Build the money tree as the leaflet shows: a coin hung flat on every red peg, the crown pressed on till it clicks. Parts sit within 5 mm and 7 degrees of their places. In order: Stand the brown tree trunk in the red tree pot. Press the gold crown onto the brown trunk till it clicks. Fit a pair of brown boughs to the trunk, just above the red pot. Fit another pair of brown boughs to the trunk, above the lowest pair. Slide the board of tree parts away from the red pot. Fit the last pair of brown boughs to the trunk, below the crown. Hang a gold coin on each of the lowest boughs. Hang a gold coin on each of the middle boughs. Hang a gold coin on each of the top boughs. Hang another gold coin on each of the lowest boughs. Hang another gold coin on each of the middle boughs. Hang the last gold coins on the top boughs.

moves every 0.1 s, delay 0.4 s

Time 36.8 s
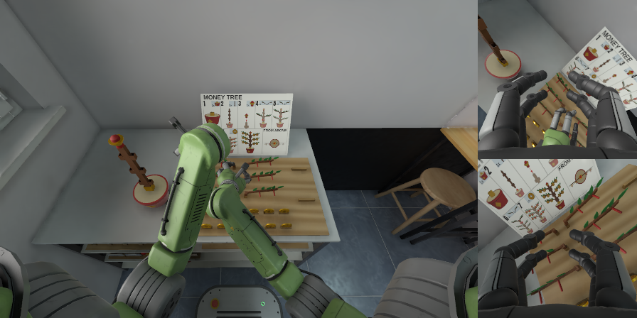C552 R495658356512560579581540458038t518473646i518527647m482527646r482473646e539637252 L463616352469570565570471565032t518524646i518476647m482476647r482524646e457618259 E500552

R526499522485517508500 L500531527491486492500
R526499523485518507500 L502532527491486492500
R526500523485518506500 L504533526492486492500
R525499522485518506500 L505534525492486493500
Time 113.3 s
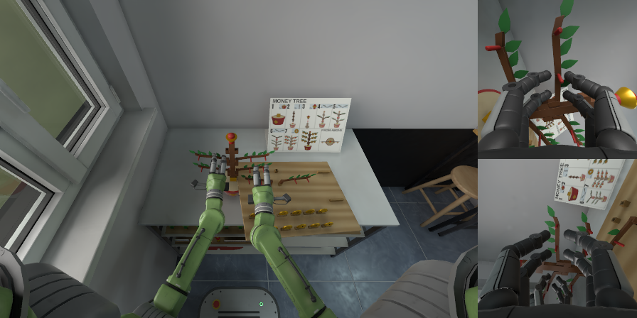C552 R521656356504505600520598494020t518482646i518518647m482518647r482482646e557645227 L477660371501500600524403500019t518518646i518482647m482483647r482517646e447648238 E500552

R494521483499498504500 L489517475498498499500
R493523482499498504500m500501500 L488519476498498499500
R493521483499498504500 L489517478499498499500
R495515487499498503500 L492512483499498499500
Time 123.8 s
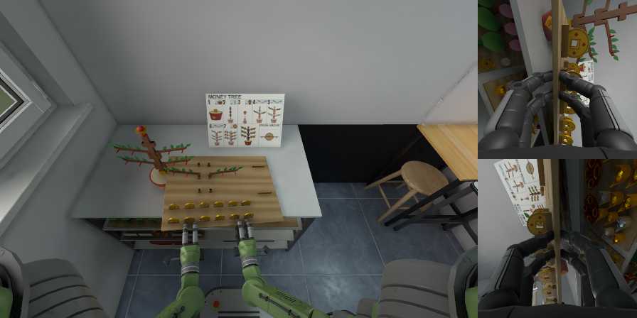C552 R502711325483517597484597480001t518490645i518507646m482508646r482491646e560648235 L449701318482517597516403520001t519507645i518490646m482491646r482508645e425639212 E500552

R518501498 L519498500
R518501498 L519497500
R518500499 L518497500
R518501499 L518498500
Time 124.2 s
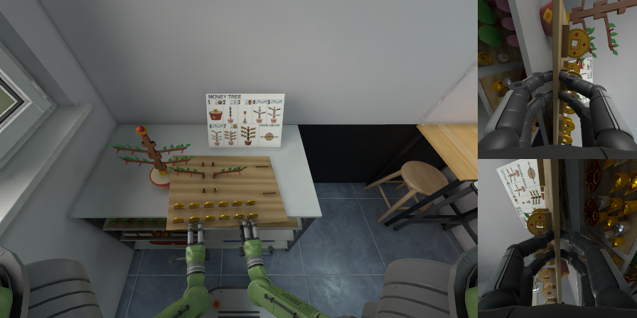C552 R507711326483517597484597481001t518490645i518507646m482508646r482491646e563647233 L454701318483517597516403519001t519507645i518490646m482490646r482508645e422641218 E500552

R517501498 L517499500
R514501498 L514498501
R511501498 L511498501
L507498500
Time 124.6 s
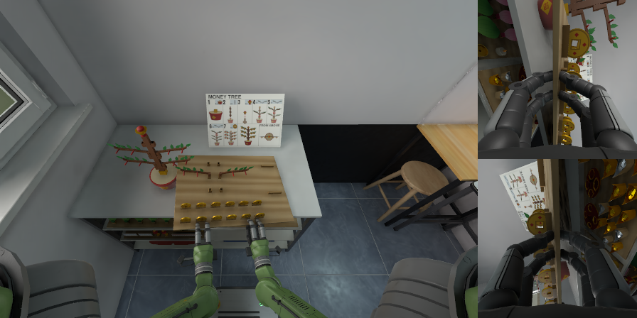C552 R514711326483517597483597481001t518490645i518507646m482508646r482491646e564646228 L462701318483517597516403519001t519507645i518490646m482490646r482507645e421642225 E500552

L503499500501501500500t500474484i500543468m500542469r500462472
R501501499
L501498500
hold
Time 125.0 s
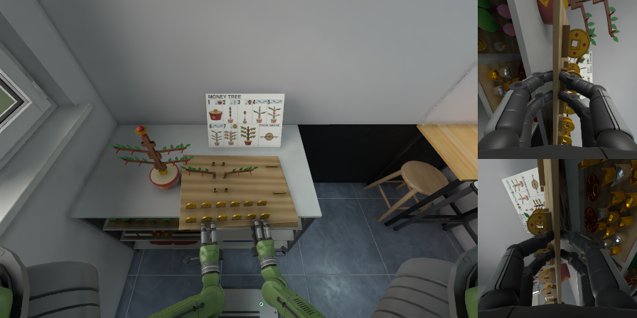C552 R519711325484516597483597481001t518490645i518507646m482508646r482490646e564645224 L467701318483517597516403520001t519507645i518490646m482490646r482507645e423644230 E500552

L502499500
R503503500500500499500 L503502502500501498500
R506504501500501497500 L506506504499501497500
R509506501500501496500 L508510505500501497500
R511507502500501496500 L510512505500502496500
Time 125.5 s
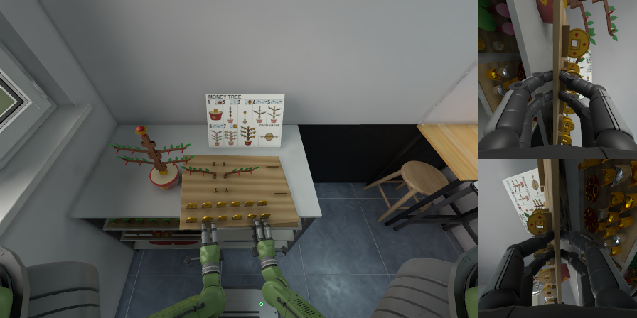C552 R520711325484516597483597481001t518490645i518507646m482508646r482490646e564645223 L467701318483516597516403519001t519507645i518490646m482490646r482508645e423644230 E500552

R512508502500502496500 L511512506500502496500
R511507502500502496500 L511512507500502496500
R511507503500502496500 L511511508500502496500
R511506503500502497500 L510510509500503496500
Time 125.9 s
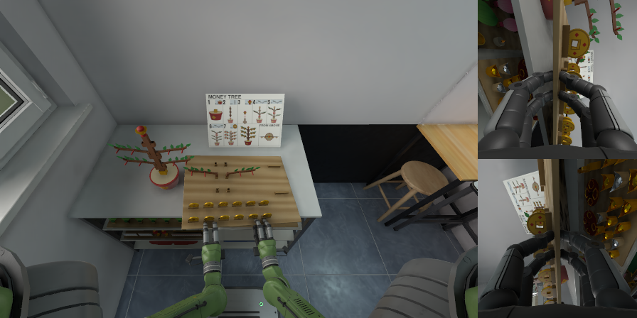C552 R522712326485516598486597482001t518490645i518508646m482508646r482490646e563646223 L469704320485517597514403519001t519507645i518490646m482490646r482507645e426645231 E500552

R510506503499503497500 L510509509500503497500
R510506504499503497500 L510508509500503497500
R510505504500503497500 L510508510500503497500
R510505504500503497500 L510508510500503497500
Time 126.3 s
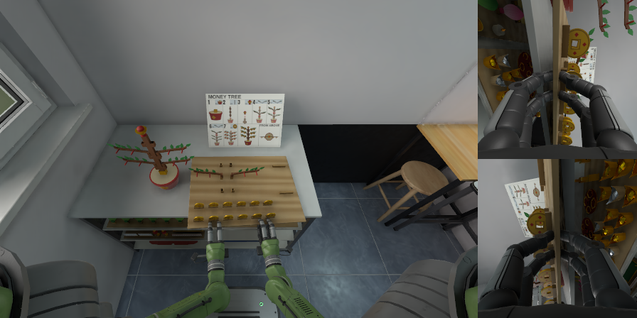C552 R526715328489517598491598482001t518490645i518507646m482508646r482490646e560646224 L473709322488517598508402518001t519507645i518490646m482490646r482507645e432647233 E500552

R510506503 L510507509500503497500
R508505503500502498500 L509507508500503497500
R506504502499502498500 L507505507
R505504502499502498500 L506504506500502498500
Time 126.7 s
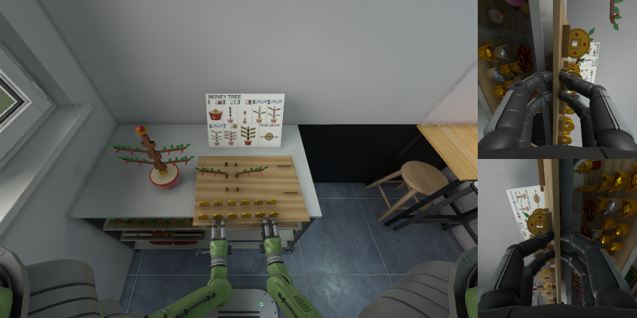C552 R531717330493517598495598483001t518490645i518507646m482508646r482490646e557647225 L477714327493517598505402517001t519507645i518490646m482490646r482507645e437648235 E500552

R504503501500502498500 L505503505
R503503501 L504503504499501499500
R502503500499500499500 L503503502500501498500
R501503499499500499500 L501502500
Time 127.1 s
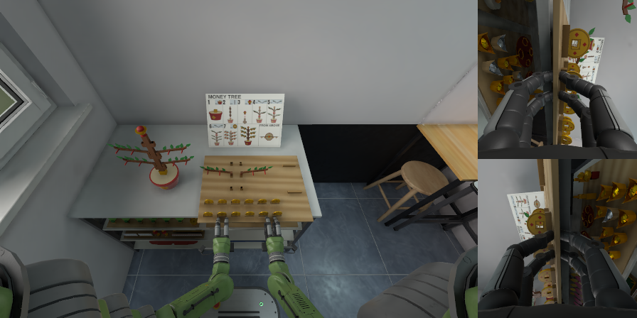C552 R534719331497517599497599483001t518490645i518507646m482508646r482490646e555647226 L481717330497517599502401517001t519507645i518490646m482490646r482507645e442649238 E500552

Lt499475485m501542469r501463473
hold
hold
R500500500500500500500 L500499500
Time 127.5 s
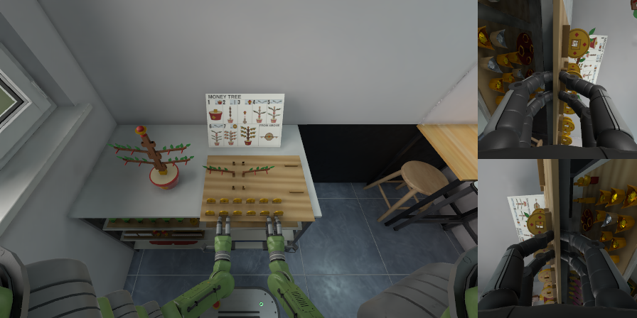C552 R536720332499517599499599483001t518490645i518507646m482508646r482490646e554648228 L482720332499517599500401517001t519507645i518490646m482490646r482507645e445649239 E500552

hold
hold
L500499499i501542467m501542468r501462473
hold
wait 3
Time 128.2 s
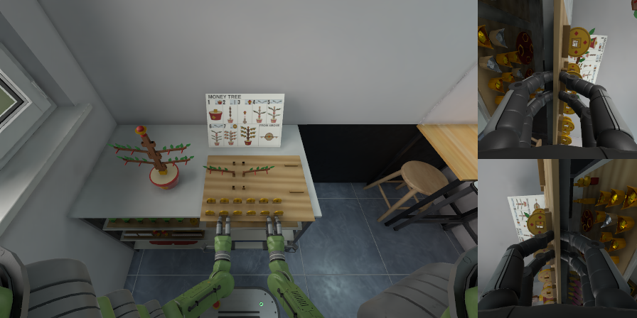C552 R536720333500517599499599483001t518490645i518507646m482508646r482490646e554648228 L482720332499517599500401517001t518507645i518490646m482490646r482508645e445649240 E500552

hold
Rt500515493i500477488m500477487r500522489 Lt500486493i500525487m500524487r500479489
Rt500501500i500499500m500499500r500501500 Lt501500500i500501500m500501500r500499500
Rt500499500i500501500m500501500r500499500 Lt500501500i500499500m500499500r500501500
Rt500499500i500501500m500501500r500499500 L500500500t500501500i500499500m500499500r500501500
Rt500499499i500501499m500501499r500499499 Lt499502499i500500499m500500499r500502499
Rt500498499i500502499m500502499r500499499 Lt500502499i500499499m500499499r500502499
R500499500t500492500i500511500m500511500r500493500 Lt500509500i500492499m500493499r500510500
Rt500491500i500510500m500510500r500492500 Lt500508501i500492500m500492500r500509501
Rt500495501r500494501 Lt500506501i500494500m500494500
Rt500500501 Lt500503501m500498501
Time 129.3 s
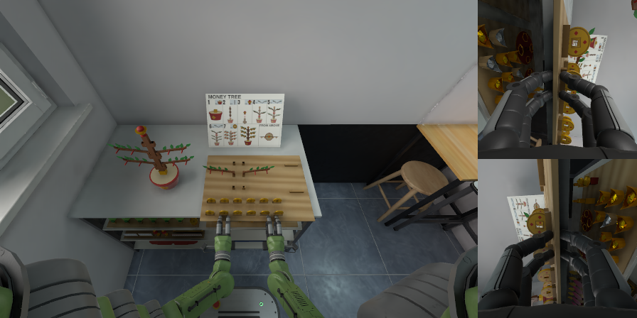C552 R536720332500517599499599483007t518487646i518510646m482510647r482487646e554648228 L482720332499517599500401517007t518510645i518487647m482487646r482510646e445649240 E500552

hold
hold
hold
R499501493 L500500493
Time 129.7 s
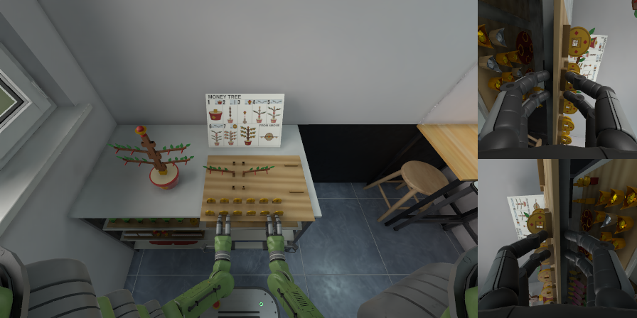C552 R536720332500517599499599483025t518479646i518520646m482520646r482480646e554648228 L482720332499517599500401517023t518519646i518480646m482480646r482519646e445649240 E500552

R499502487 L500501487
R500501483 L500501484
R500499484499500499500 L500499485499500500500
R500497489497500499500 L499496490497500500500
R499494496496500500500 L499494495496500500500
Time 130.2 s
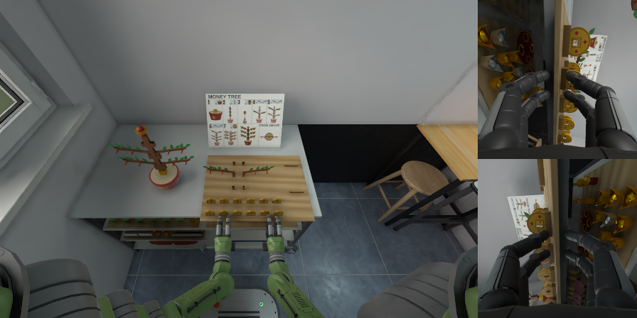C552 R536720331500517599499599483024t518480647i518520646m482520646r482479647e554648228 L482720330500517599500401517024t518520646i518480646m482480647r482519646e445649239 E500552

R499492500495500500500 L499493499495500500500
R499492501494500500500 L500493502494500500500
R500492501494500500500 L500493502494500500500
R499492502495500500500 L500492502495500500500
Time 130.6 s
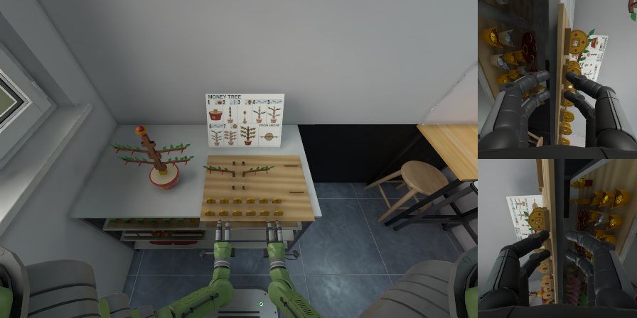C552 R536720326500520598500598480024t518480647i518520646m482520646r482479647e558646224 L482719326499520598500402520024t518520646i518480646m482480647r482519646e441649238 E500552

R499492502494500499500 L499492502495500500500
R499492503495500500500 L500492503495500500500
R499494504496500500500 L499495504496500500500
R499497506 L500497506498501500500
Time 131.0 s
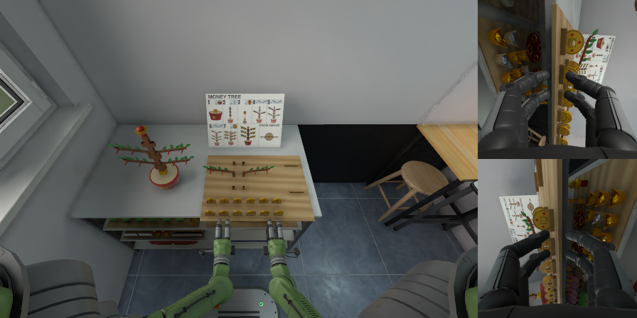C552 R536717326500528596500596472024t518480647i518520646m482520646r482479647e561645219 L482716326499528596500404528024t518520646i518480646m482480647r482519646e436648234 E500552

R500499508 L500499508
R500499510 L500500509
R500500510 L500500509
R500500509i500500501 L500500510
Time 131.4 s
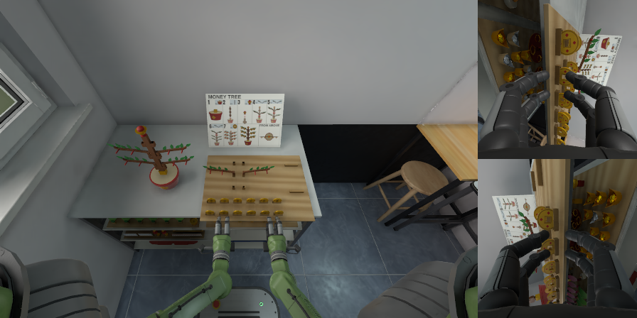C552 R535714328500534594501594466024t518480647i518520646m482520646r482479647e561643216 L482714328499534594500406534024t518520646i518480646m482480647r482519646e433647231 E500552

R500500510 L499500510
R499499511 L500499510
R500499511 L500499510
R500500510i500499500 L500500510
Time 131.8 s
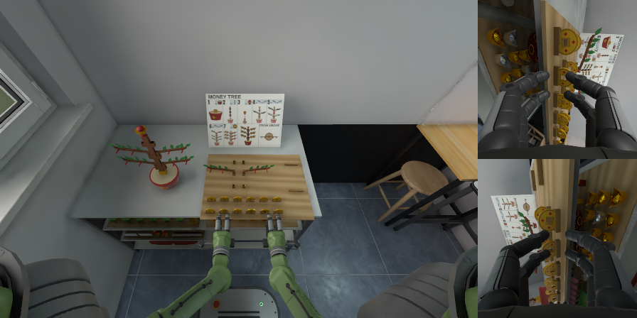C552 R535714331500535594500594465024t518480647i518520646m482520646r482479647e559644217 L482714331500534594500406534024t518520646i518480646m482480647r482519646e435647231 E500552

R500500509 L499500509
R500500508 L500500508
R500500506 L500500505
Rm500502501 Lm500499500
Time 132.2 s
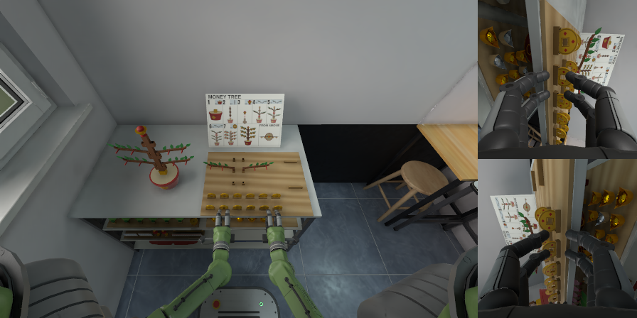C552 R535714336500534594501594466024t518480647i518521647m482520646r482479647e557645220 L482714336500534594500406534024t518520646i518480646m482480647r482519646e438648232 E500552

Ri500502501 Li500499501m500498500
Rm500503502
Ri500503501
Li500498501
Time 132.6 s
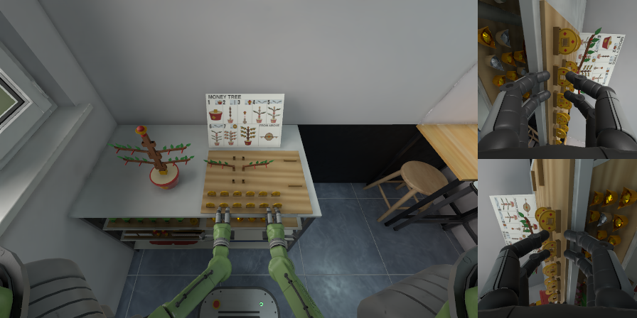C552 R535714338500535594501594465022t518480647i518518646m482518646r482479647e555646222 L482714339500534594500406534023t518520646i518481646m482481646r482519646e440648233 E500552

Ri500504501m500504502
Rm500505502 Li500498501m500497501
R499499501 L500499500
R499493497i500504502 L500493496
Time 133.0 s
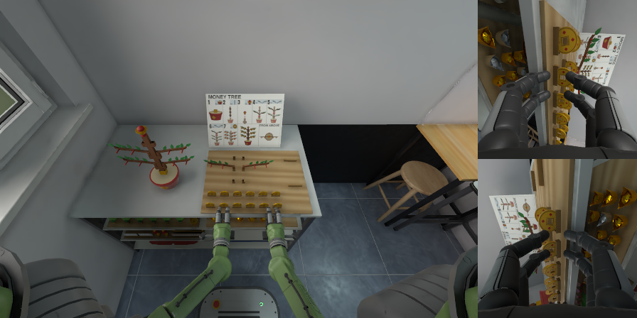C552 R535714338500535594501594465022t518480647i518518646m482518646r482479647e555646222 L482714339500534594500406534023t518520646i518481646m482481646r482519646e440648233 E500552

R500487492499500500500i500504501m500505501 L500487492498499500500
R500483489496502499500i500500499m500501500 L500483490495499500500m500501500
R501483489492504498500i500498499m500498499 L501483492491499501500i500500499
R502485493488505497500 L502484497487498502500
R504488500484506496500 L505485505483498502500
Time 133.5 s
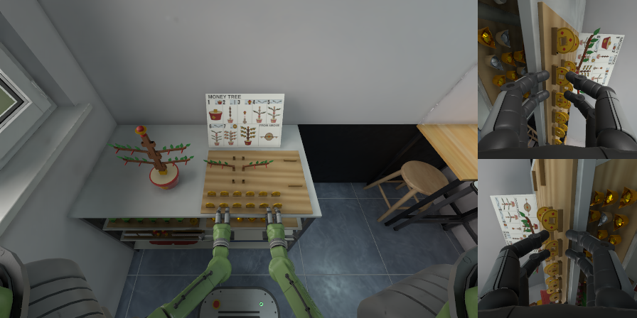C552 R535712337500535594501594465025t518480647i518522647m482522648r482479647e556645220 L482712337500535594500406535024t518520646i518480647m482479647r482519646e439648232 E500552

R507490508480507496500 L508485514479498502500
R511490515477507497500 L510485521476498502500
R514488521476505497500 L512483526475498503500
R518485525475503498500 L512483528475499503500
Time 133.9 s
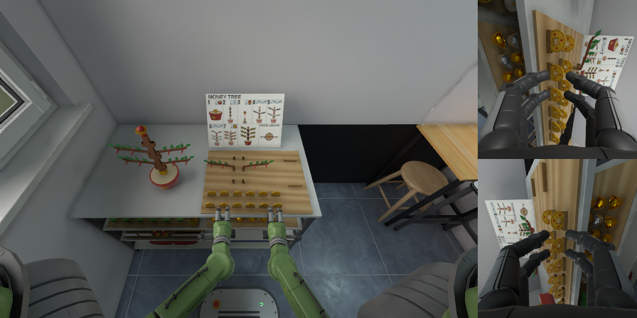C552 R536706334506545589501589455024t518480647i518521647m482521647r482480647e560642216 L482706335497546589500411546024t518520646i518480646m482479647r482519646e435646229 E500552

R522481529474501498500 L513481530475499503500
R524478532474500499500 L512480529475498504500
R526476533475499499500 L512479529476498504500
R528475533475499499500 L513479528476498504500
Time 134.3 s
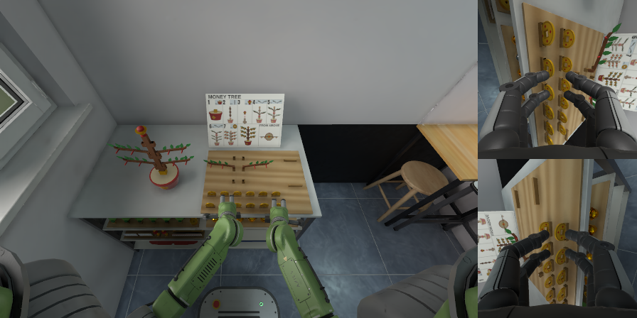C552 R542702340516572567499568427024t518480647i518520647m482521647r482480647e554639224 L486700343492575566501434575024t518520646i518479646m482480647r482519646e445646237 E500552

R528476532475499499500 L512480527477498503500
R526477529477500499500 L511480525479498503500
R522481524481501499500 L509484520482499502500
R516486518485502499500 L507487515486499501500
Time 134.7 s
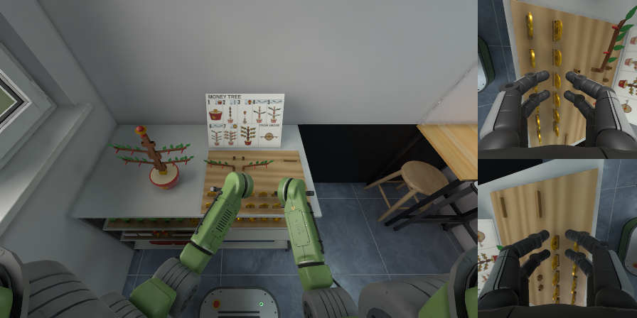C552 R552693352516591537501538407024t518480647i518520647m482520647r482480647e547637248 L492692354487592536502464593024t518520646i518479646m482480647r482519646e460641261 E500552

R511490511490502499500 L504491509490499501500
R506493505494501499500 L502493505494500501500
R502496501 L500496501
hold
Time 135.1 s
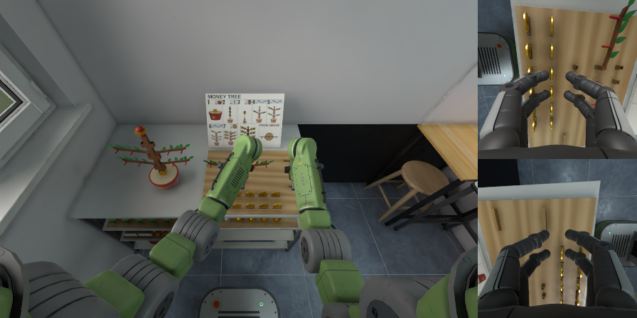C552 R561686362516598508501508400024t518480647i518520647m482520647r482480647e548626277 L496686363483598507501493600024t518520646i518479646m482480647r482519646e471627286 E500552

hold
hold
hold
hold
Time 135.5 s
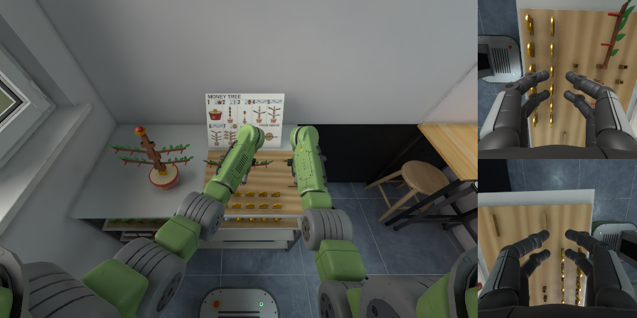C552 R564684365517599500500500400024t518480647i518520647m482520647r482480647e549620287 L497683365482598500501501600024t518520646i518479646m482480647r482519646e475619295 E500552

hold
L498499498
hold
hold
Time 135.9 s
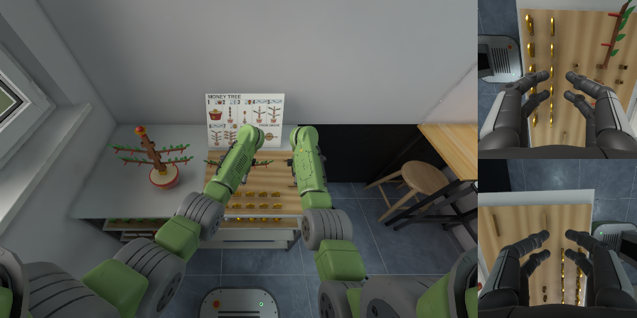C552 R564684365517598500500500400024t518480647i518520647m482520647r482480647e549620287 L497684365482598500500500600024t518520646i518479646m482480647r482519646e475619296 E500552

hold
B502502500
B508508500
B518517500
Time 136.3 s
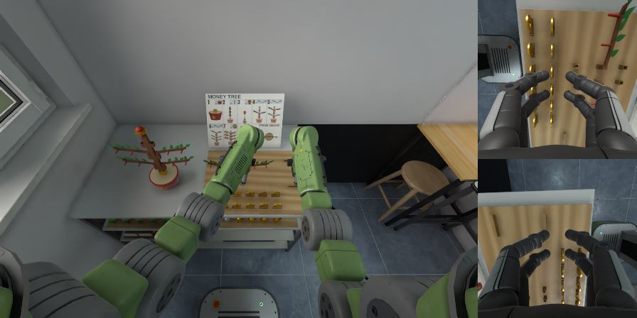C552 R564684365517598500500500400024t518480647i518520647m482520647r482480647e549620287 L497683365482598500500500600024t518520646i518479646m482480647r482519646e474619295 E500552

B529527499
B537535499
B542540499
B544542500
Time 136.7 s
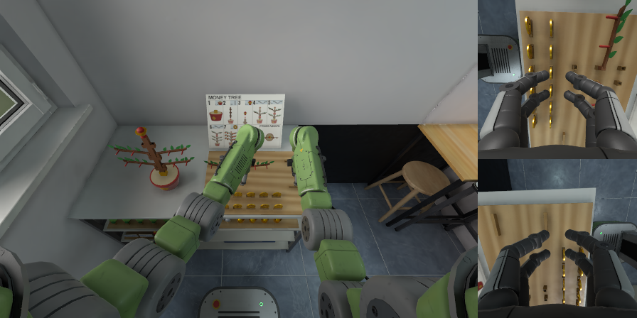C552 R563684365517599500500500400024t518480647i518520647m482520647r482480647e548620289 L496683366482598500501500600024t518520646i518479646m482480647r482519646e473619297 E500552

B542540500
B537535499
B529528499
B519519500
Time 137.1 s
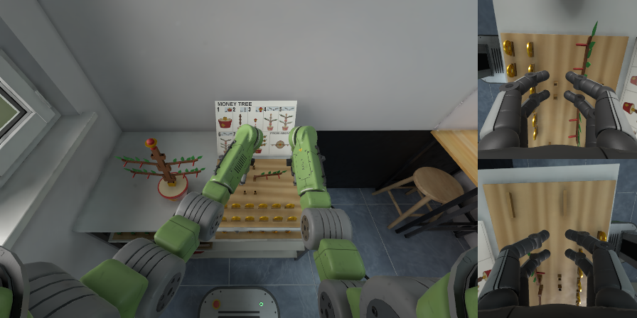C552 R563684365517598500500500400024t518480647i518520647m482520647r482480647e551620285 L496684366482598500500500600024t518520646i518479646m482480647r482519646e476619293 E500552

B508508500
hold
hold
hold
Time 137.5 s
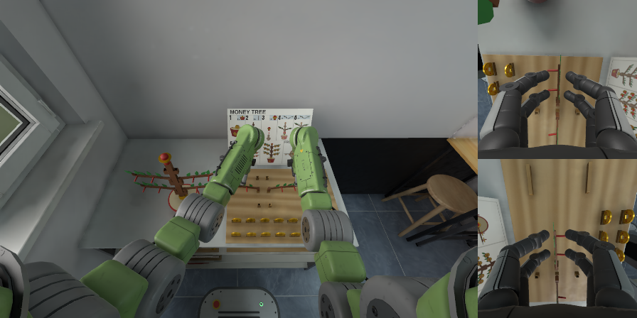C553 R565684364518598500499500400024t518480647i518520647m482520647r482480647e552620284 L498684364483598500501500600024t518520646i518479646m482480647r482519646e477619292 E500552

hold
hold
hold
hold
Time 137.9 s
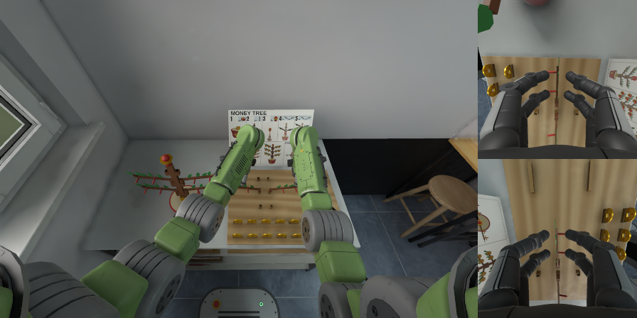C552 R564683365517599500499500400024t518480647i518520647m482520647r482480647e549620287 L497683365482598500501500600024t518520646i518479646m482480647r482519646e474620296 E500552

hold
hold
hold
R499506499 L499506499
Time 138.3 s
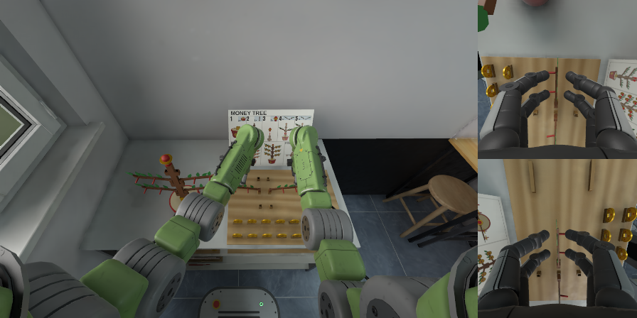C552 R564684365517598500500500400024t518480647i518520647m482520647r482480647e550620287 L497684365482598500500500600024t518520646i518479646m482480647r482519646e475619295 E500552

R498513499 L498514499
R497519499 L497519498
R497521499 L498521498
R499520498 L499520497
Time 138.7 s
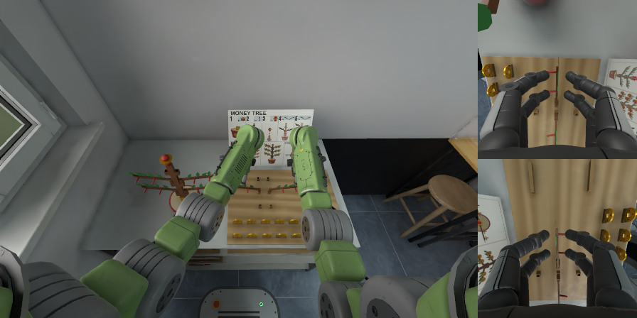C552 R564684365517599500500500400024t518480647i518520647m482520647r482480647e549620288 L497683365482598500501500600024t518520646i518479646m482480647r482519646e474619296 E500552

R499518498 L499518498
R500517498 L499517498
R499516499 L499516499
R499514499 L499514499
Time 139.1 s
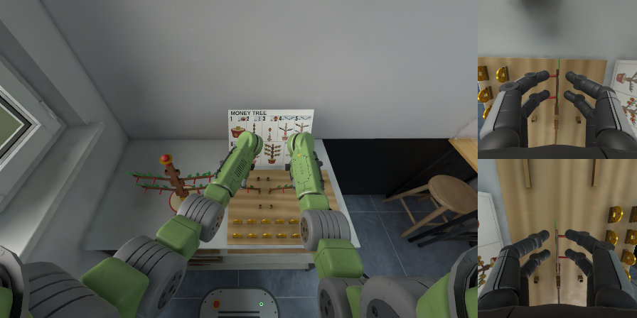C552 R563692365517598500500500400024t518480647i518520647m482520647r482480647e549622287 L496692365482598500500501600024t518520646i518479646m482480647r482519646e475621295 E500552

R499511499 L499511499
R499506499 L499506499
hold
L499499498
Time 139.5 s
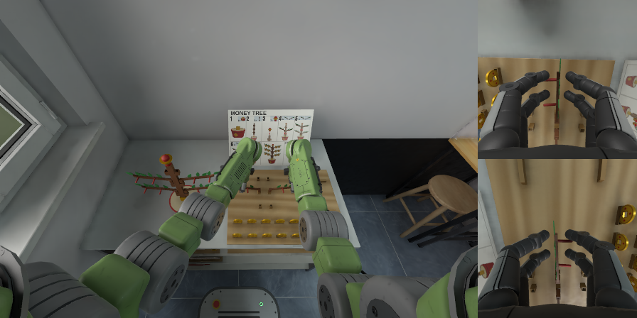C552 R563699365517598500500500400024t518480647i518520647m482520647r482480647e549625288 L496699365482598500500500600024t518520646i518479646m482480647r482519646e475621297 E500552

hold
hold
hold
Rt500505500i500495500m500494500r500505500 Lt500495500i500504500m500505500r500496500
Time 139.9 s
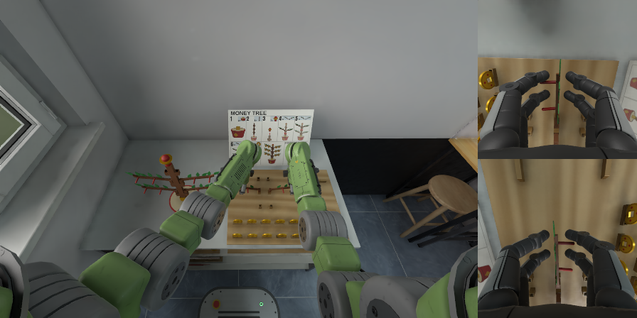C552 R563703364517598500500500400024t518480647i518520647m482520647r482480647e549625288 L496702365482598500500500600024t518520646i518479646m482480647r482519646e475621297 E500552

hold
Rt500505500i500495500m500494500r500505500 Lt500495500i500504500m500506500r500496500
Rt500505500i500495500m500494500r500505500 Lt500495500i500504500m500506499r500496500
Rt500505500i500495500m500494500r500505500 Lt500495500i500504500m500506499r500496500
Rt500505500i500495500m500494500r500505500 Lt500495500i500504500m500505500r500496500
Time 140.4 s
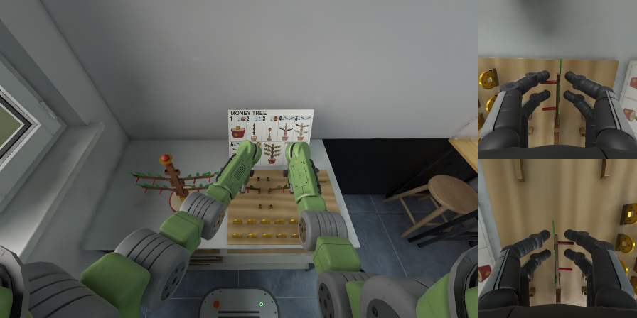C552 R563703364517598500500500400019t518483647i518518647m482518647r482482647e549625288 L496702365482598500500500600020t518517646i518481646m482482647r482518646e475621297 E500552

Rt500505500i500495500m500494500r500506500 Lt500495500i500504500m500504500r500495500
Rt500505500i500495500m500497499r500506500 Lt500495500i500504500m500504500r500495500
Rt500501499i500499499r500501499 Lt500501500i500504500m500499500r500495500
Rt500512494i500482491m500480490r500517491 Li500501500r500498500
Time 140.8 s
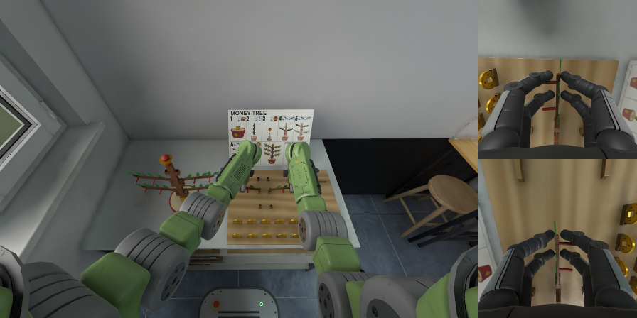C552 R563703364517598500500500400008t518489647i518513647m482512647r482487647e549625288 L496702365482598500500500600010t518512646i518485646m482488646r482514646e475621297 E500552

Rt500523486i500467479m500465478r500532479 Lt500487494i500516493m500518492r500484492
Rt500531480i500458469m500456467r500541469 Lt500475487i500531481m500534480r500469480
Rt500530480i500460470m500458468 Lt500469480i500540470m500542469r500459469
Rt500525483i500466475
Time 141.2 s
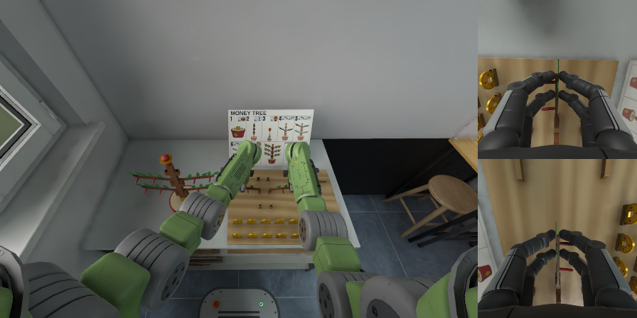C552 R563703365517598500500500400003t518491647i518510647m482509647r482490647e549625288 L496702365482598500501500600004t518509647i518489647m482489647r482509647e475621297 E500552

R501499499t500526482i500465473r500539472 L499498499r500461470
R501497499 L499495499
R500494499 L499494499
R500493499 L499493499
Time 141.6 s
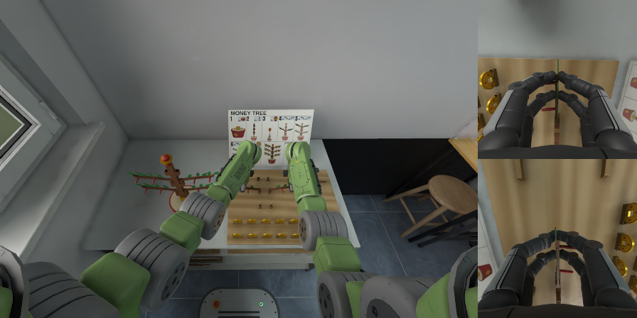C552 R563702365517599500500500400000t519496645i518503644m482507646r482492645e549625289 L496702365482598500501500600000t518506646i518491645m482492646r482507646e475621297 E500552

R501492499 L499493499
R501491499 L499492499
R500489500 L498492498
R500488500 L498491498
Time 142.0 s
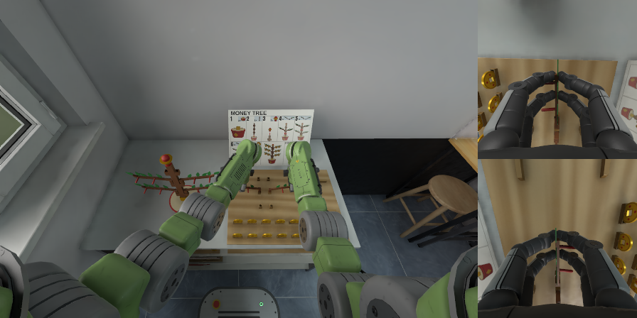C552 R563701364516599500500500400000t519495645i518504644m482507646r482492645e549625288 L496701364482598500501500600000t518506646i518491645m482492646r482507645e475621296 E500552

R500488500 L498491498
R500487500 L498491499
R500488501 L498492499
hold
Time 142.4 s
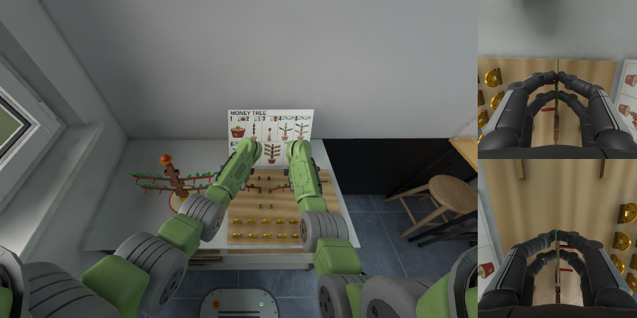C552 R563699364517599500500500400000t519495645i518504644m482507646r482492645e549625287 L496698364482598500501500600000t518506646i518491645m482492646r482507645e474622296 E500552

R499493500
hold
hold
Rm500458468 Lm500541469r500462472
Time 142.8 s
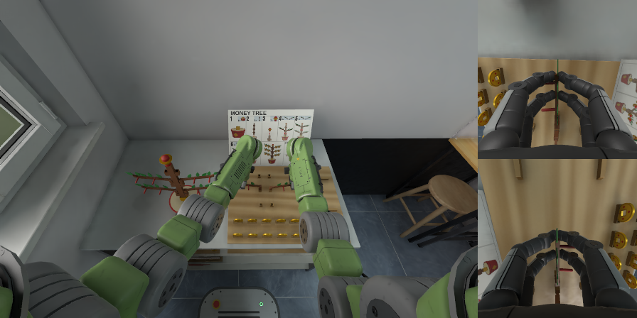C552 R563697364517599500500500400000t519495645i518504644m482507646r482492645e549624287 L496696365482598500501500600000t518506646i518491645m482492646r482507645e474622295 E500552

hold
L498499497
hold
L498499498
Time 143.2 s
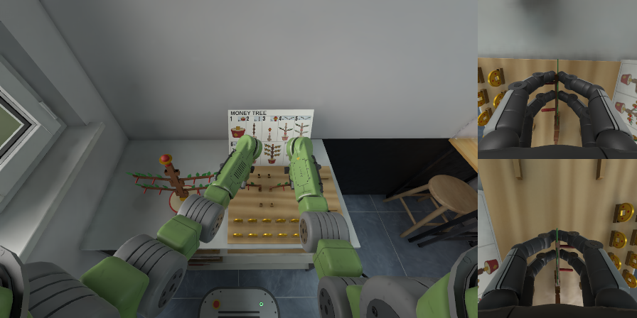C552 R563696364517599500500500400000t519495645i518504645m482507646r482492645e549624287 L496695364482598500501500600000t518506646i518491645m482492646r482507645e474622295 E500552

hold
R500496499
hold
R500499499
R500501499r500539472
R500503498
R500504498
